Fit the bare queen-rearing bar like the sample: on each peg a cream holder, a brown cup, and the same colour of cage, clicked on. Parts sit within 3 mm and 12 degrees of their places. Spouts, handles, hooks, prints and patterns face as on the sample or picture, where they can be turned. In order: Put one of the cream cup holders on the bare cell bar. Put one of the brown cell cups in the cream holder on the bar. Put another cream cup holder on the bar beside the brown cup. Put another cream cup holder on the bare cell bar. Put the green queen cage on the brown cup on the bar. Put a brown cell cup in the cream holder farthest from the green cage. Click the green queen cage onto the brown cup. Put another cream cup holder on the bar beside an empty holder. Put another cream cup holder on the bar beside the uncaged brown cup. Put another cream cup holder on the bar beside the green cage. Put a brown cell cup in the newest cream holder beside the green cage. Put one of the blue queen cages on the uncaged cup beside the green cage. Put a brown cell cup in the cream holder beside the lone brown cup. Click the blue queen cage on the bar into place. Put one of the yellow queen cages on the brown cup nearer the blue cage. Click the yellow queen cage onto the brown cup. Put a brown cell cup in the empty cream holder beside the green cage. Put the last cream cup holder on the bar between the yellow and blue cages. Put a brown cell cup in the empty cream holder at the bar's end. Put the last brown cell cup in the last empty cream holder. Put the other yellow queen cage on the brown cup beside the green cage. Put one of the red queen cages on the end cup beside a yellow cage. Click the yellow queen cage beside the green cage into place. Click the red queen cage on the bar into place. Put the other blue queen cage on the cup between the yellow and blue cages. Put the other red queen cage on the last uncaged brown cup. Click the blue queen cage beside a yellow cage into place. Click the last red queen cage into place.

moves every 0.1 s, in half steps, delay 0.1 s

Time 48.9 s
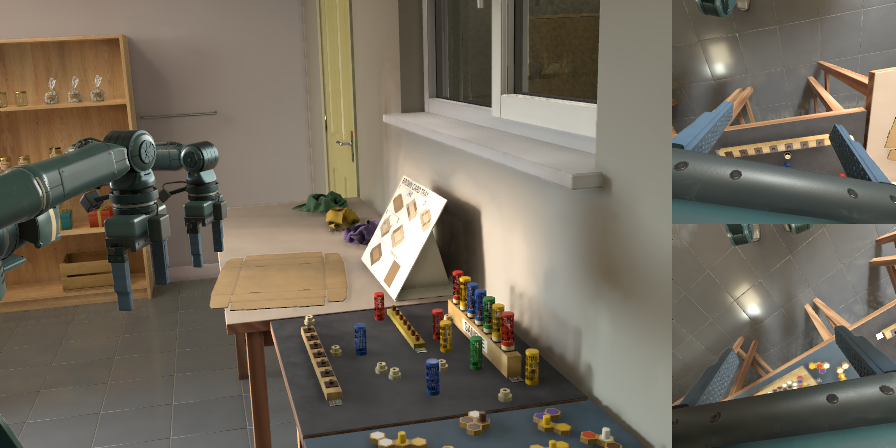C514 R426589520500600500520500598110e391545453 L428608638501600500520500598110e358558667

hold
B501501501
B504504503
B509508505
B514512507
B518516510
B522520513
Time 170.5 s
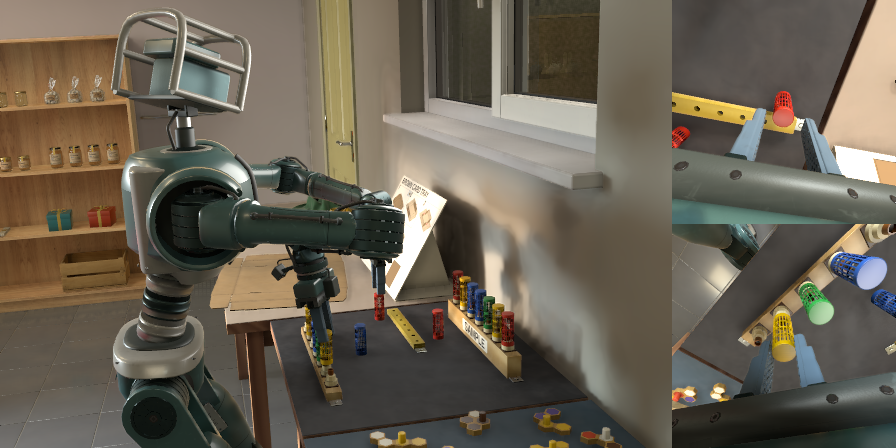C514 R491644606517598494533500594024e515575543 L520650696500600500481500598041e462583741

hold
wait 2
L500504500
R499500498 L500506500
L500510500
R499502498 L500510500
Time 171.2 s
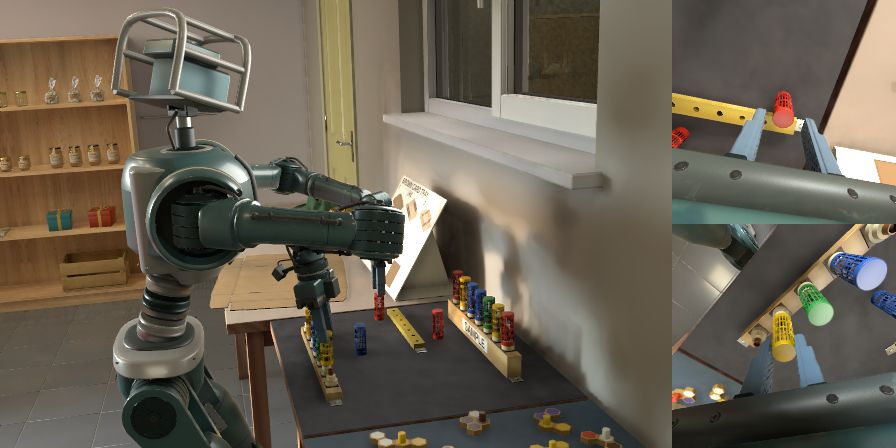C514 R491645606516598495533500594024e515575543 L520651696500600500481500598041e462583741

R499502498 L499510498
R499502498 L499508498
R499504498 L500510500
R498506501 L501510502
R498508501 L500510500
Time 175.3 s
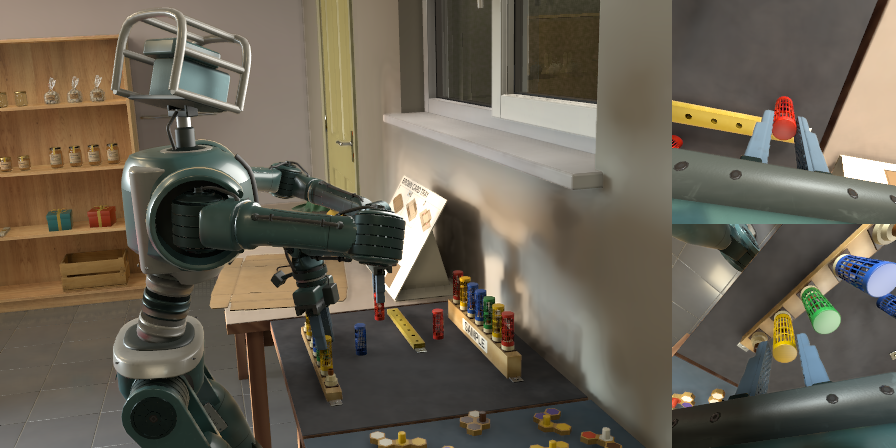C514 R490648606516599494533500594030e515577544 L520656696500600499482501598024e462586740

R503476501506500519500
R503476501507500521500
R501482502507500517500
R498490501
hold
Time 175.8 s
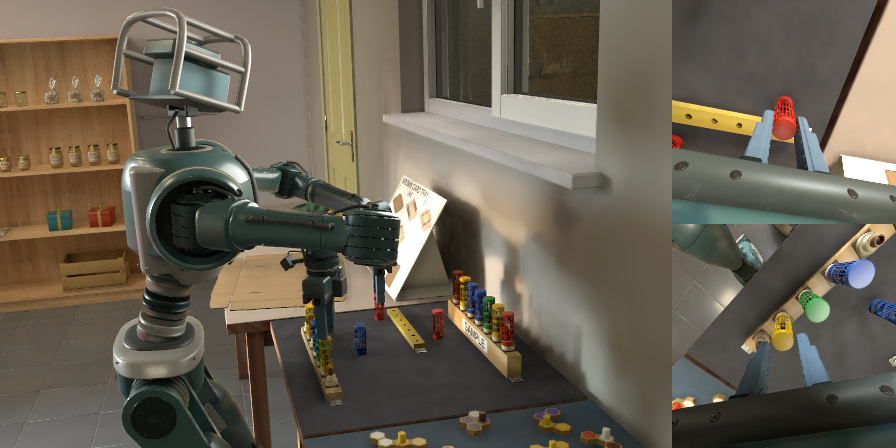C514 R491642606500600500533500594030e512575536 L521656696500600499482501598024e462586740

R500500500
hold
hold
hold
R499502498498500501500
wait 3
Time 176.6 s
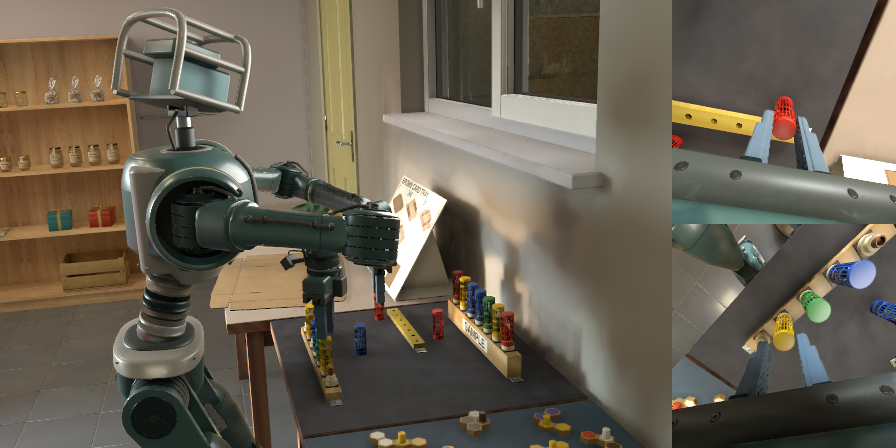C514 R490643606500600499533501594030e512575535 L520656696500600499482501598024e462586740

R500500500500500500482
hold
hold
hold
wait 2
R500506500
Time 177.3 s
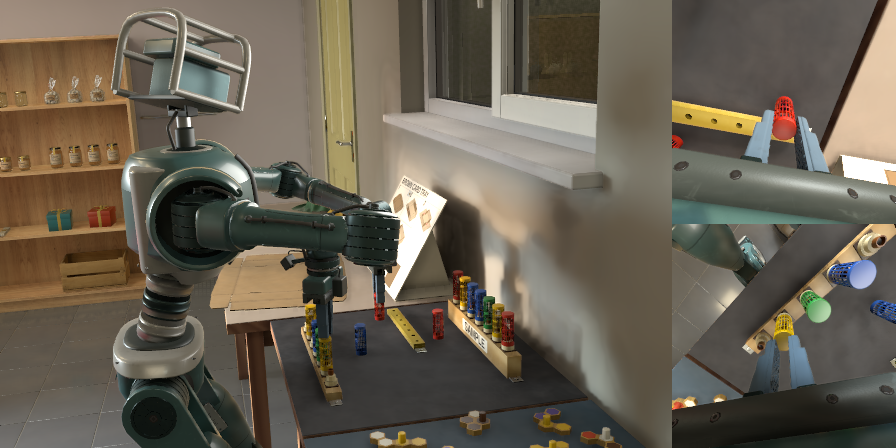C514 R490643606500600499533501594012e512575535 L520656696500600499482501598024e462586740

R498516501503500501500
R498522501
R500522500
R500526500
R500530500
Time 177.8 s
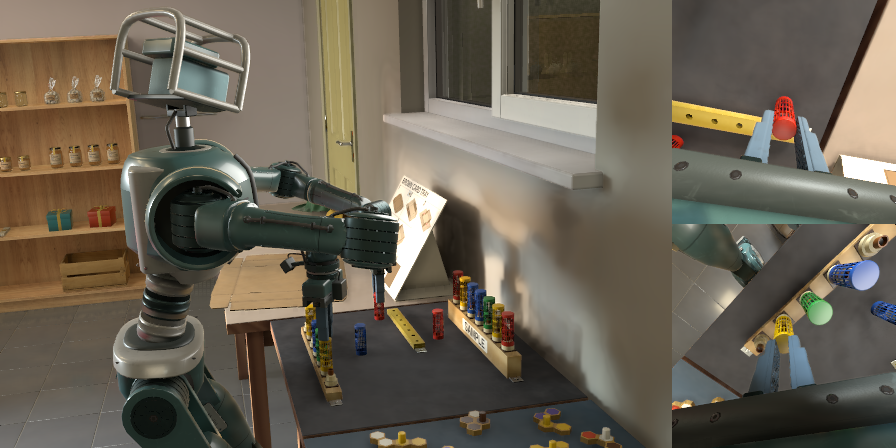C514 R490644606500600500533499594012e512576535 L520656696500600499482501598024e462586740

R500532500
hold
L503500501
hold
R500532500501502502500
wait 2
R504500498501500502500 L501482497
R512472493500498500500 L497462490
R534458479502494499500 L491444466
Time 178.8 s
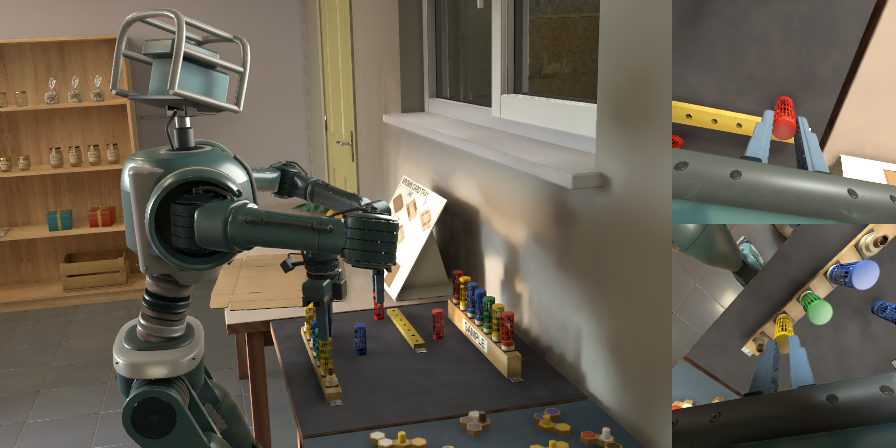C514 R490644606500600500533500594012e512576535 L520655696500600499482501598024e461586741

R556464465502490499500 L484434445
R577484454500486500500 L483438439
R589500450500484500500 L485448442
R594506447500484500500 L483466434e531488478
R595508444499484498500 L478480421e540492469
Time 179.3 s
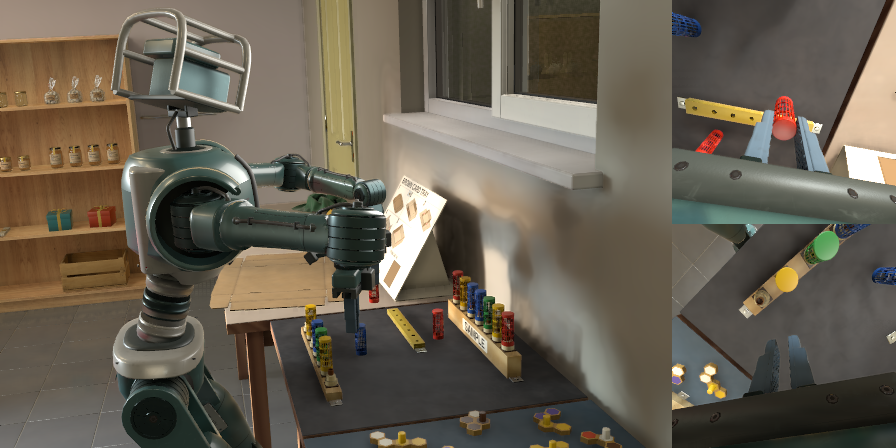C514 R507637597500600501524499597012e505571522 L517639683501600499482501598024e466581739

R594508442499484498500 L475486409e548500458
R593508445500482500500 L473488401e554502448
R593508445500482500500 L471488395e559500436
R589508447499484498500 L471488395500498500500
R579506453499486498500 L471486395
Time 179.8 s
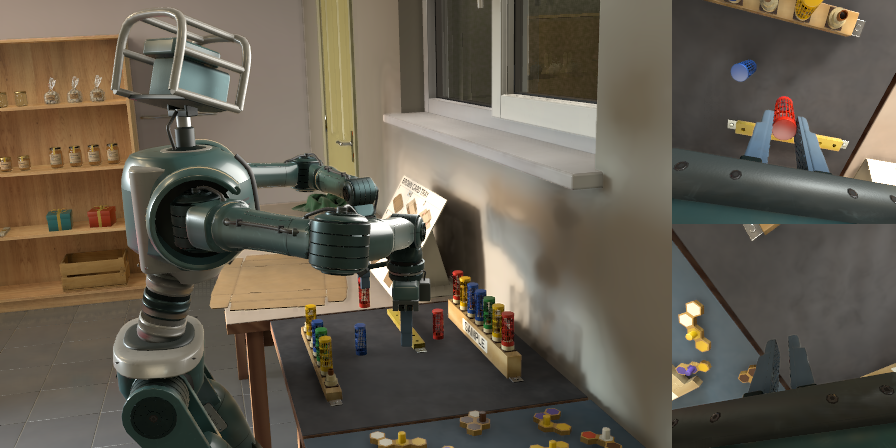C514 R532639582499600501509499600012e500571514 L510635659500600500482500598024e479580727

R566504462499488498500 L471486395500500500500
R547504472499490498500 L471486397
R529504482 L471486397
R514502492500498500500 L473486396e536492407
L472488394e531488401
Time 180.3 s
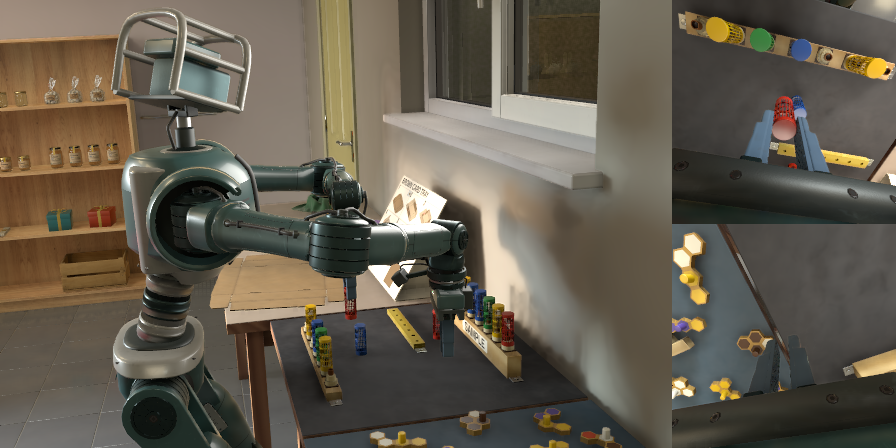C514 R547640572500600500499500600012e500572515 L502631630500600500482500598024e492581704

L471490397
L473490403500500500500
L477494415
L481502431
L485524447
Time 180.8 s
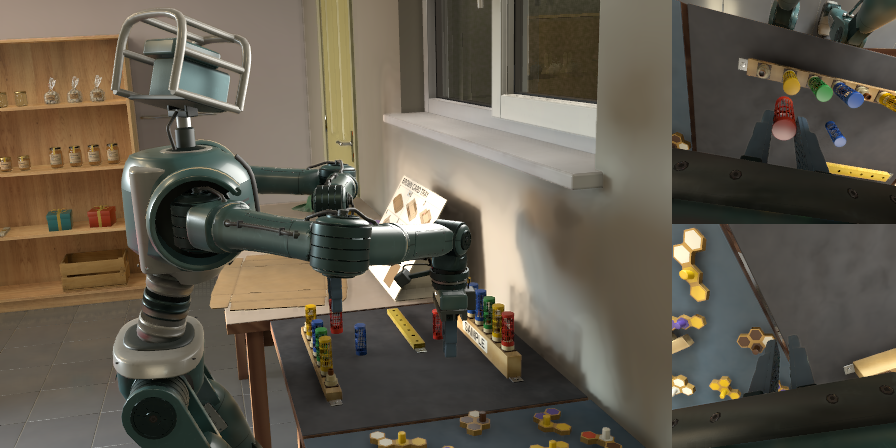C514 R548640572500600500499500600012e500572515 L496628606500600500482499598024e498579678

L490548460
L493562474
L495564487
L499552494
L500534500
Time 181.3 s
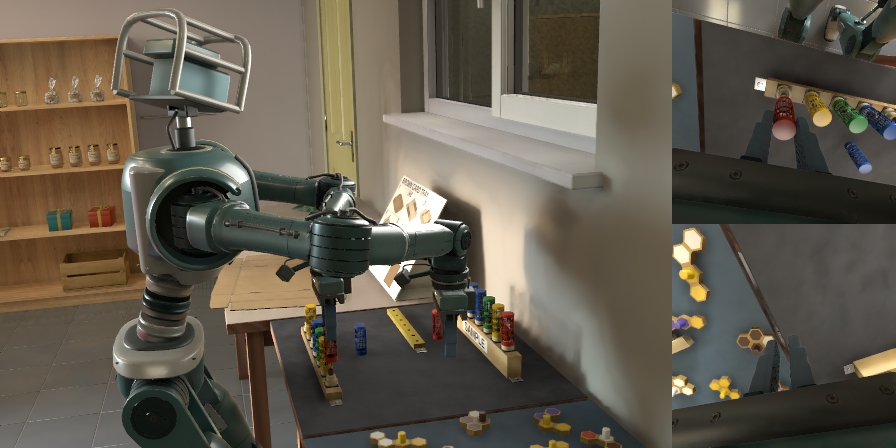C514 R548640572500600500499500600012e500572515 L492638594500600500482500598024e496585668

L501518502
L501508502
hold
hold
hold
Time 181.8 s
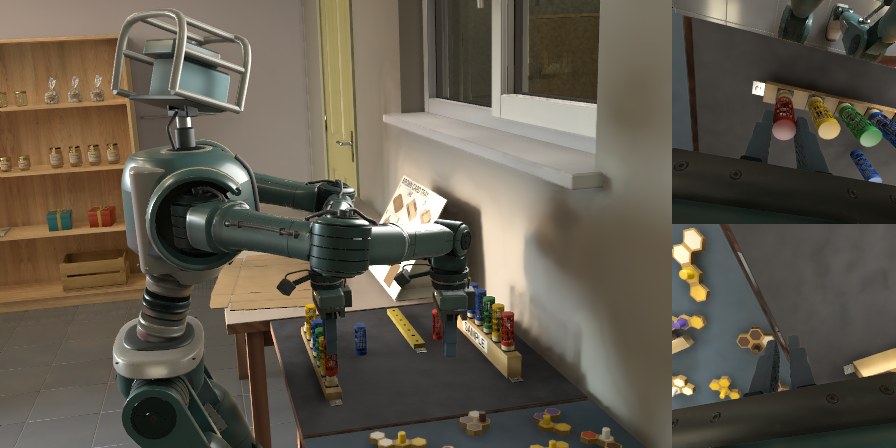C514 R548640572500600500499500600012e500572515 L492645594500600500482500598024e496588669

hold
L497502499
hold
L497504499
L499506498
L500508500
L500508500
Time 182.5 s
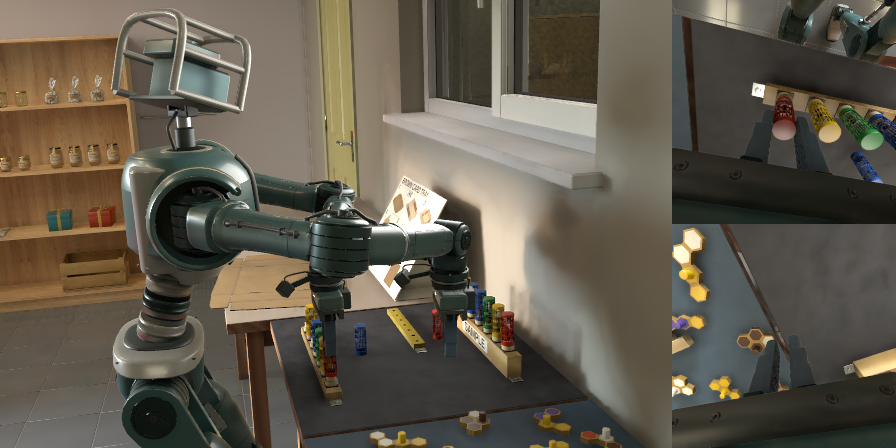C514 R548640572500600500499500600012e500572515 L492646594500600500482500598024e496588668

L500508500
L500508500
L500506500
L500506500
hold
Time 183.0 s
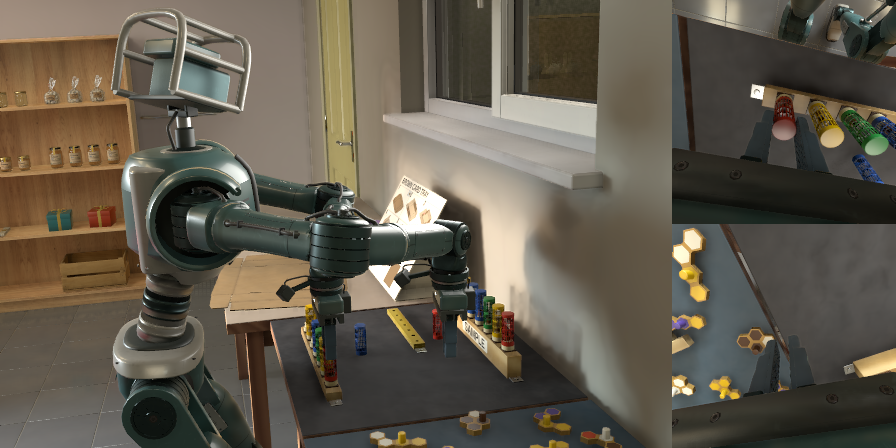C514 R548640572500600500499500600012e500572515 L492648594500600500482500598024e496589668

hold
hold
L500504500500500500506
hold
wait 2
L500492500
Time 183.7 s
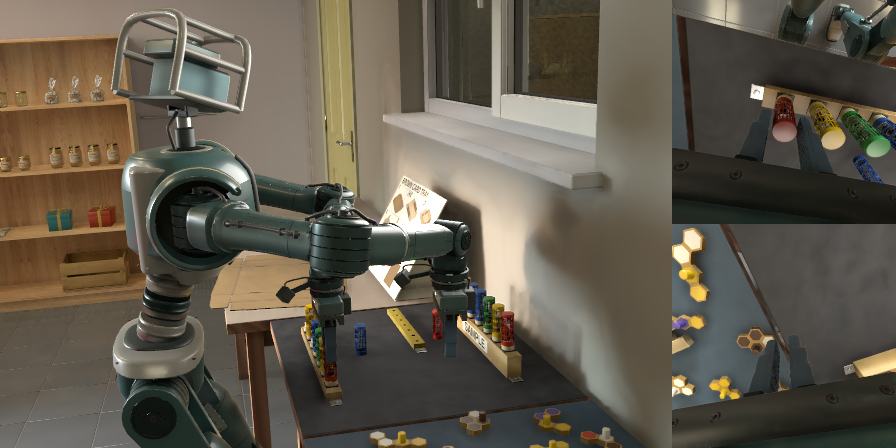C514 R548640572500600500499500600012e500572515 L492649594500600500481500598030e495590668

L500480500
L501472502
L501472502e504482503
L500480500e504482503
hold
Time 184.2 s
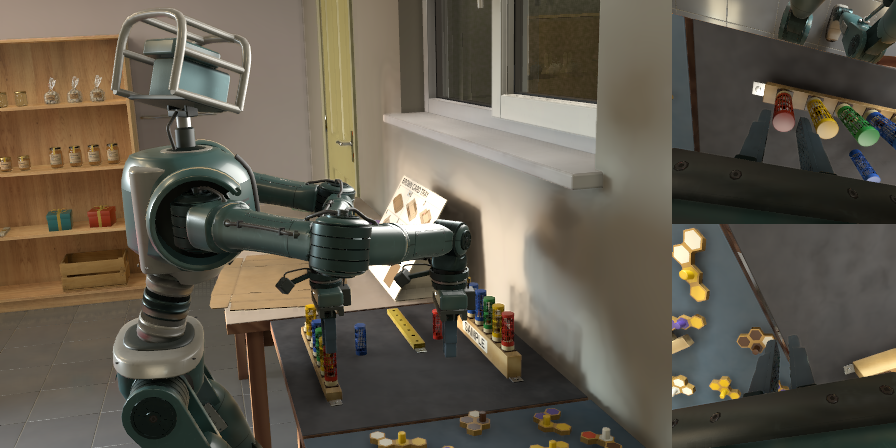C514 R548640572500600500499500600012e500572515 L492644594500600500482500598030e496587669

hold
hold
L500500500500500500482
hold
hold
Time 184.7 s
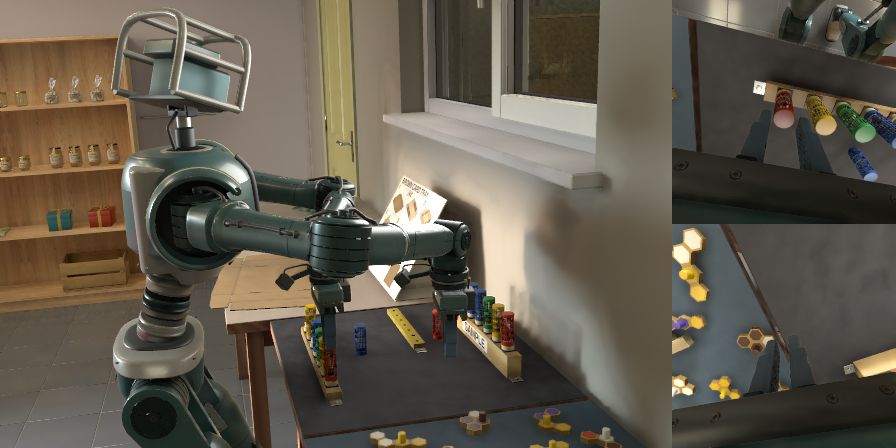C514 R548640572500600500499500600012e500572515 L492643594500600500482500598025e496586669

hold
L500506500
L498516501
L498522501
L500524500
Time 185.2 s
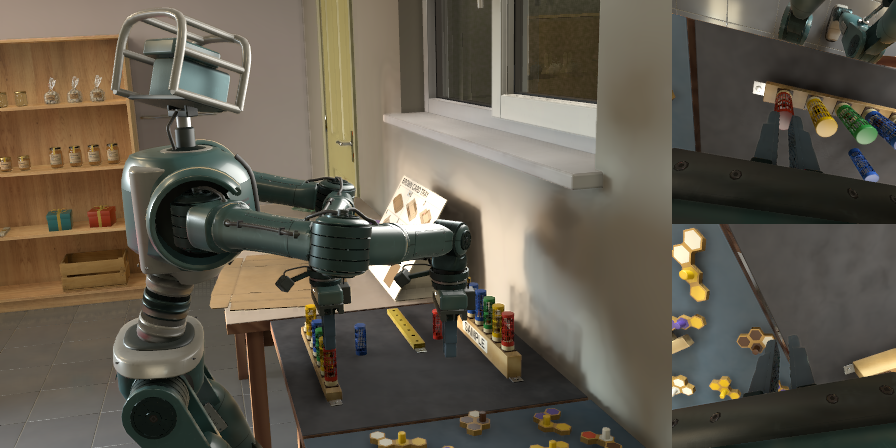C514 R548640572500600500499500600012e500572515 L492643594500600500482500598012e496586669

L500528500
L500532500
L500534500
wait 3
L500500504500500500529
L505470513
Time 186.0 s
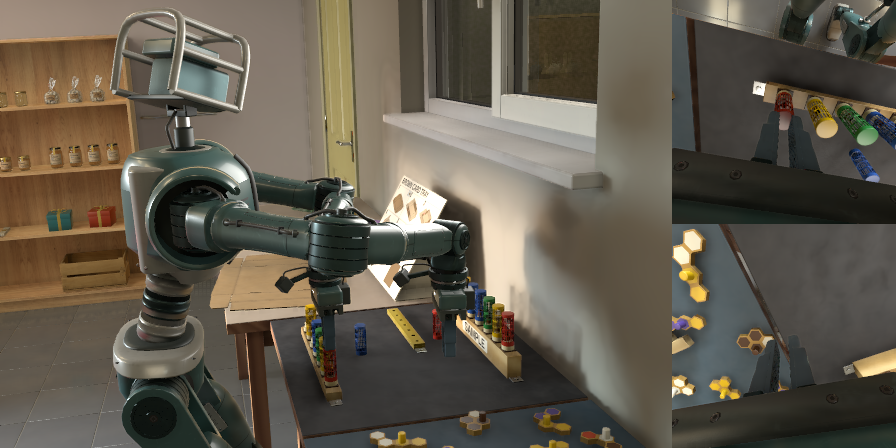C514 R548640572500600500499500600012e500572515 L492644594500600500482500598012e496587668

L513456536
L518464563
L527490583
L532510596
L534520604501500502500e485500602
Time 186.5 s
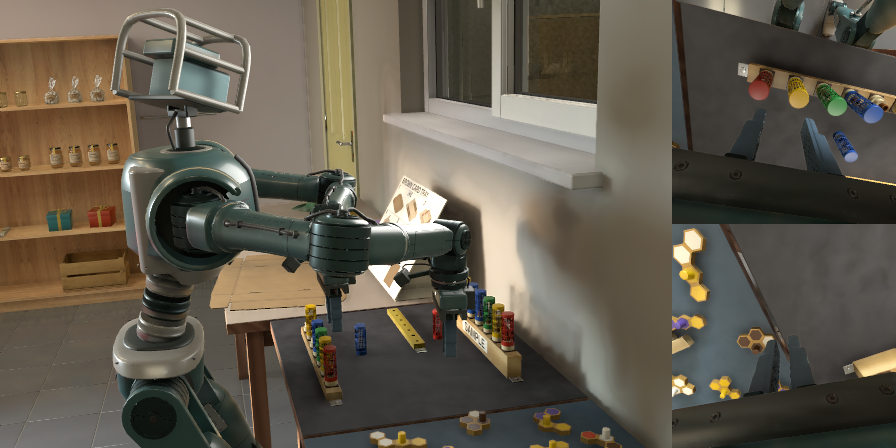C514 R548640572500600500499500600012e500572515 L495637604501600500482501598041e497583681

L534522604e478498598
L534522604e472500595
Re501494502 L532522596e467504586
L528526581e470504566
L521534564
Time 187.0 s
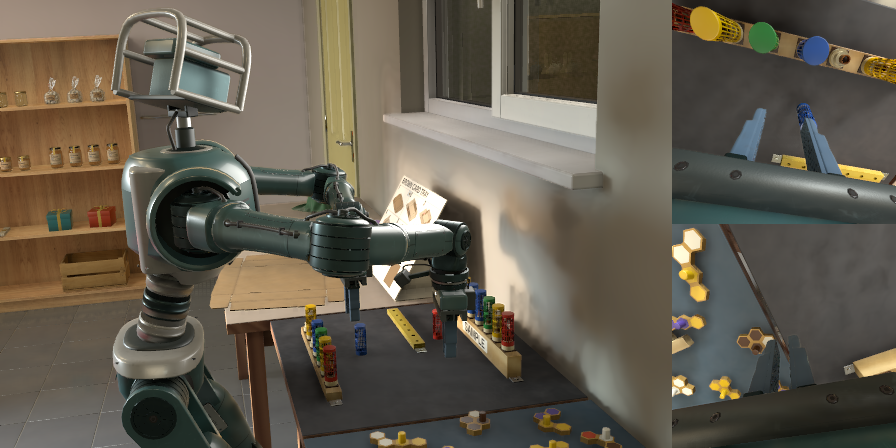C514 R548640572500600500499500600012e500572515 L505643634500600500482501598041e490584707

L510534535
L506528515
L501516502
L500506500
hold
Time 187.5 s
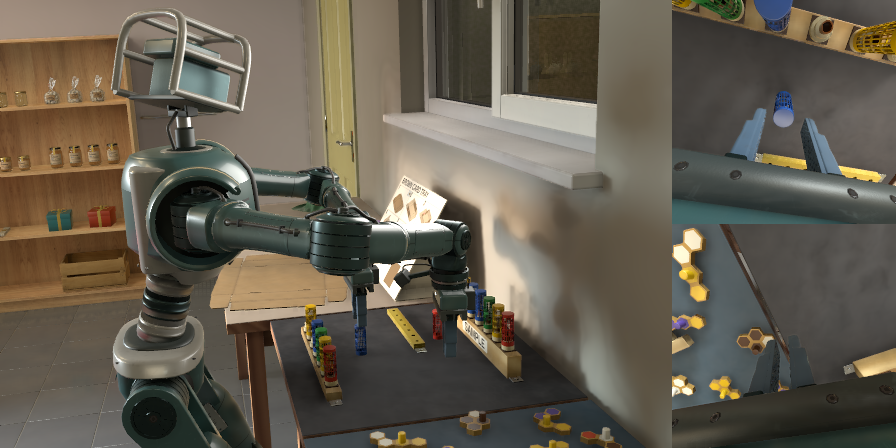C514 R548640572500600500499500600012e500571515 L508650643500600500482500598041e486587714

hold
L500510500
L502522499
L502528499
L500526500499500503500
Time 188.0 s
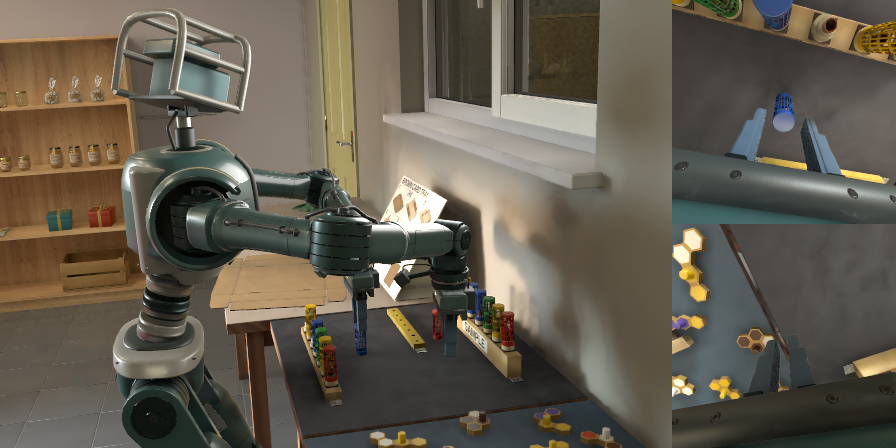C514 R548640572500600500499500600012e500571515 L508653643500600500482500598041e486588714

L500516500
L500506500500500500500
hold
hold
R500500500500500500529 L500500500500500500480
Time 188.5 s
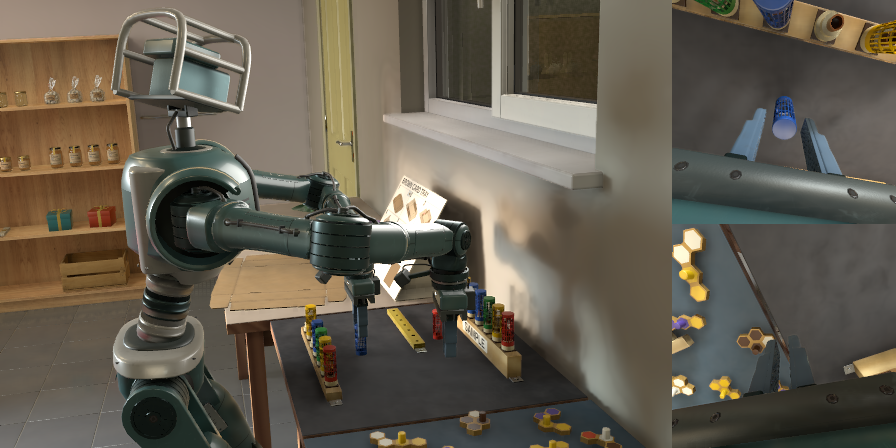C514 R548640572500600500499500600012e500571515 L508656643500600500482500598041e486590713

hold
hold
hold
hold
hold
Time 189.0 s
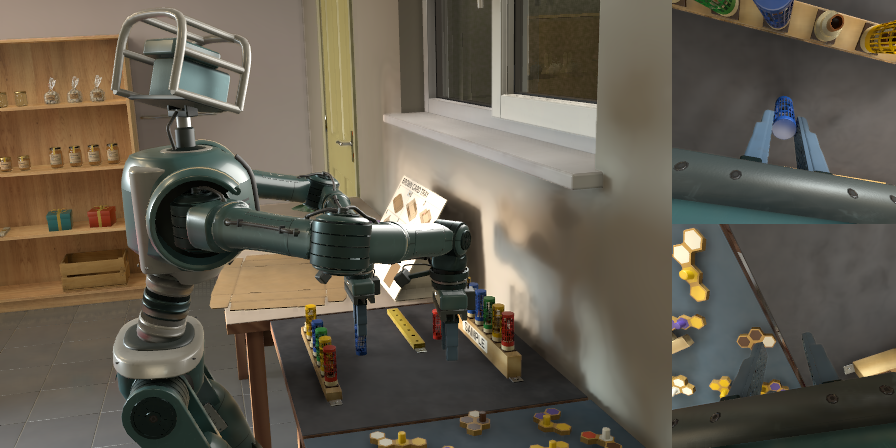C514 R548640572500600500499500600041e500571515 L508656643500600500482500598024e486590713

R500500509 L498492501
R501500527500498500500 L494474501
R503500551 L478454501
R504502575500496500500 L453440501
R505502593500494500500 L436434503
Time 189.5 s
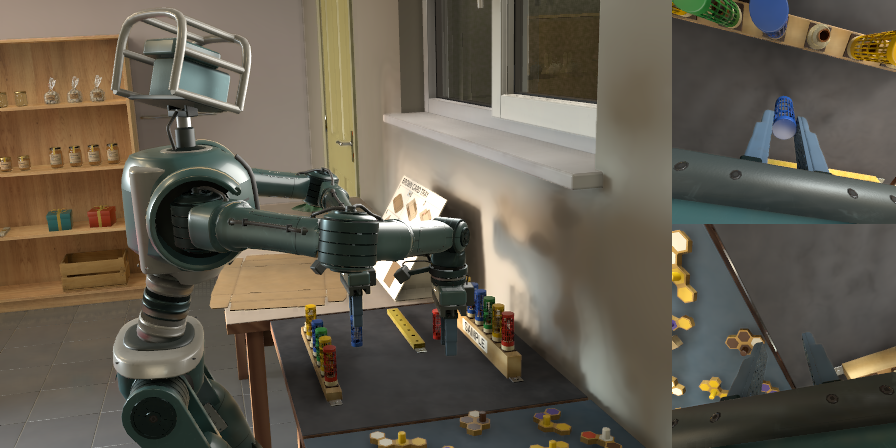C514 R548640578500600500498500600041e503572518 L506651643500600500482500598024e486588715

R507504601500494500500 L434434504e497466515
R507504605500494500500 L437448502e499472510
R507504605499494498500 L442470502e498486505
R505502606501494497500 L449498503e497502504
R507502605502494499500 L458528502
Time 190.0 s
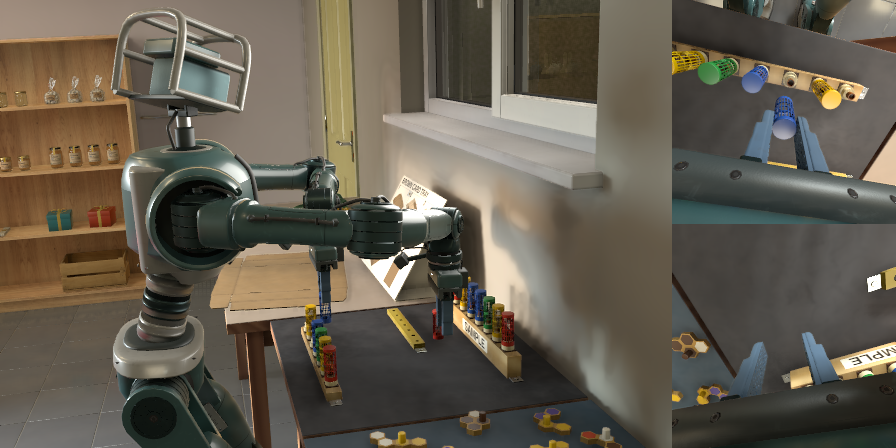C514 R550641607500600499492501600041e514573540 L488636643500600500482500598024e485581718

R507502605502494499500 L470542500
R507504605500494500500 L486538499
R506504604500494500500 L496524500
R505504606500494500500 L500512500
R506502604501494497500 L502504499
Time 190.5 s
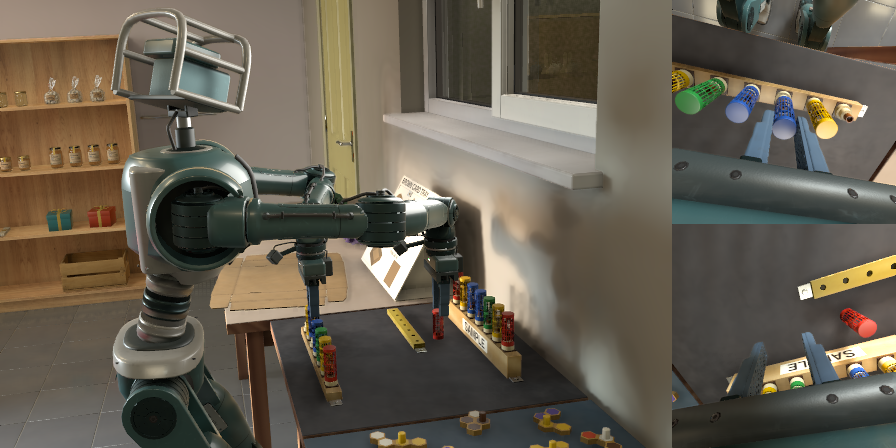C514 R551642636499600500487500599041e517576567 L482645644500600500482500598024e484586718

R507502605501494497500
R508512591501494497500 L500500500
R506526570
R505532543500498500500
R503530521500498500500
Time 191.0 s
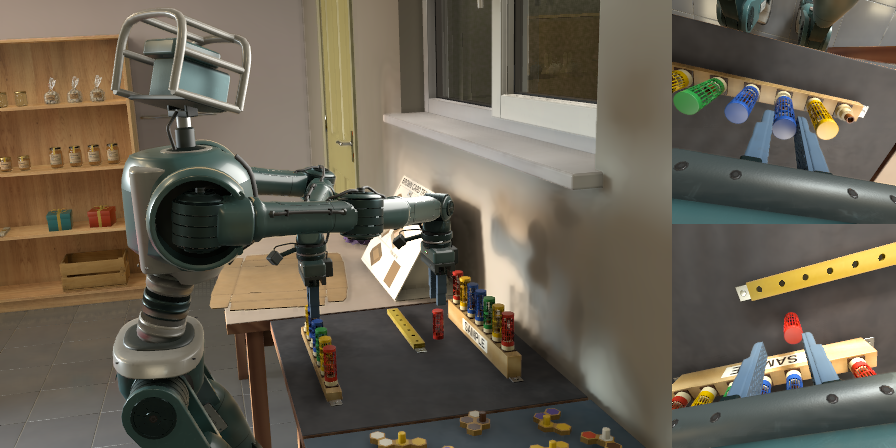C514 R552646659500600500482500598041e509580597 L483645644500600500482500598024e484586718

R503522505
R503510501
hold
hold
hold
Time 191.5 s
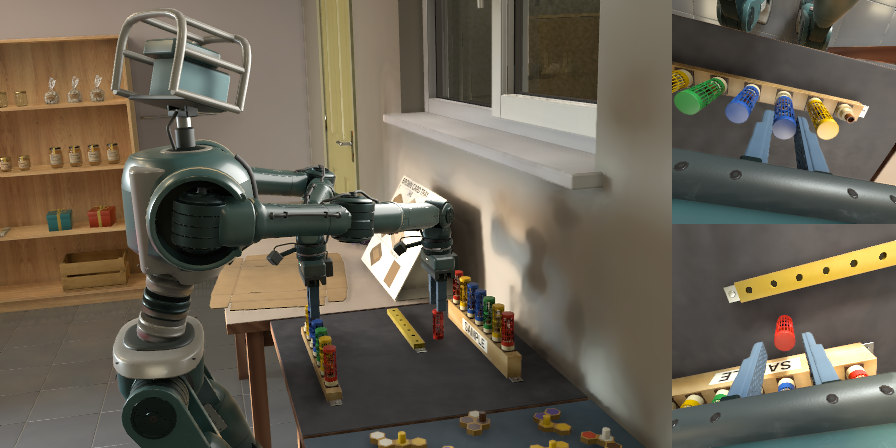C514 R553649661500600500481500598041e505583604 L483645643500600500482500598024e484586718

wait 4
R502502499 L500502500
R500506500
R498510501 L500504500
R501512502 L500504500
R501512502 L500506500
